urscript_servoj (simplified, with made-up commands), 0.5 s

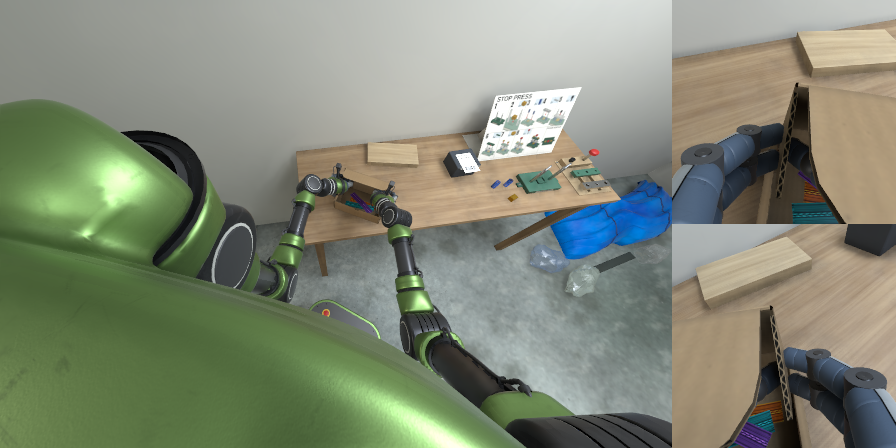R joints -31 12 76 32 -31 81, 647 96 131, 78 4 -62, 3 -100 -2, 0, tips 0 -7 144, 12 6 145, -12 8 146. L joints 17 0 91 57 -60 47, 628 287 131, 77 11 -63, 16 -99 2, 0, tips 0 7 144, 12 -7 146, -12 -8 145. Torso joints 735. Base. Camera 88 31 919, 38 21 -90, 48 -88 0
right: servoj([-0.5424, 0.2179, 1.3184, 0.5656, -0.5380, 1.4145])
right: rq_move(255)
right: set_thumb([0.000, -0.007, 0.144])
right: set_index([0.012, 0.006, 0.145])
right: set_middle([-0.012, 0.008, 0.146])
left: servoj([0.2953, -0.0045, 1.5930, 0.9946, -1.0498, 0.8204])
left: rq_move(255)
left: set_thumb([0.000, 0.007, 0.144])
left: set_index([0.012, -0.007, 0.146])
left: set_middle([-0.012, -0.008, 0.145])
set_torso([0.735])
set_base([0.000, 0.000, 0.0000])

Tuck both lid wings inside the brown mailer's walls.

right: servoj([-0.5711, 0.1497, 1.2386, 0.9884, -0.2936, 0.8523])
right: set_thumb([0.000, 0.013, 0.132])
right: set_index([0.012, -0.010, 0.137])
right: set_middle([-0.012, -0.009, 0.137])
left: servoj([0.3260, -0.0754, 1.5025, 1.2490, -0.9448, 0.4060])
left: rq_move(254)
left: set_thumb([0.000, -0.013, 0.133])
left: set_index([0.012, 0.009, 0.138])
left: set_middle([-0.012, 0.008, 0.138])
set_base([0.000, 0.000, 0.0001])
